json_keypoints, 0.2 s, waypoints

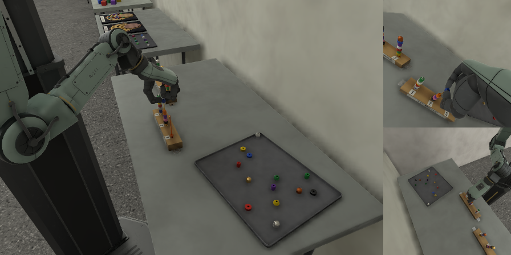R 11 378 122, 0 0 -100, 39 92 0, 1, tips 22 40 128, 25 68 131, 8 53 78, -13 50 69. Base. Camera 635 -65 594, -59 53 -61, 69 73 -3
{"arm": {"points": [10.7, 378.1, 242.4, 6.4, 368.3, 122.4, 14.9, 388.0, 122.4], "thumb": [22.1, 40.3, 128.5], "index": [24.9, 68.1, 130.9], "middle": [8.2, 53.4, 78.0], "ring": [-13.3, 50.1, 69.3]}, "base": [0.0, 0.0, 0.000]}

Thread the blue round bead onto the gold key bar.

{"arm": {"points": [9.9, 378.7, 237.3, 5.9, 369.6, 117.3, 13.8, 388.0, 117.3], "thumb": [23.0, 44.1, 127.1], "index": [25.4, 64.6, 129.2], "middle": [8.3, 53.5, 77.9], "ring": [-13.2, 49.7, 69.8]}}
